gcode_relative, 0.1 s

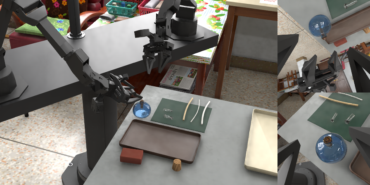R 413 -81 107, 12 84 -54, 99 -16 -2, 66. L 357 47 135, 44 -54 -72, 88 8 48, 66. Camera 1328 -737 860, -67 49 -55, 58 81 2

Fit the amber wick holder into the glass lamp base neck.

T1 G91 G1 X-1.5 Y-11.1 Z13.1
